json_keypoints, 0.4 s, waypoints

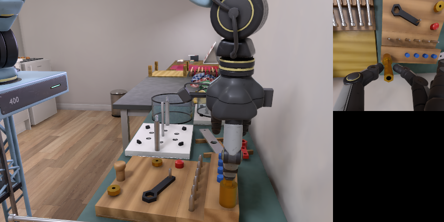R 767 -203 156, 0 6 -100, 2 100 6, 24, tips 0 -25 176, 30 125 157, 0 22 178, -30 125 157. Camera 731 -689 406, -18 94 -29, 98 18 -1
{"arm": {"points": [766.9, -209.6, 276.1, 766.2, -224.6, 155.0, 767.2, -180.5, 157.6], "thumb": [0.0, -25.2, 175.9], "index": [30.3, 124.5, 157.0], "middle": [0.0, 22.2, 178.3], "ring": [-30.3, 124.5, 157.0]}}

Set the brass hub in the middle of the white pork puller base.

{"arm": {"points": [767.1, -209.6, 273.4, 766.9, -213.7, 153.0, 767.4, -191.6, 154.3], "thumb": [0.0, -20.5, 175.2], "index": [30.3, 124.6, 156.9], "middle": [0.0, 12.1, 177.0], "ring": [-30.3, 124.6, 156.9]}}
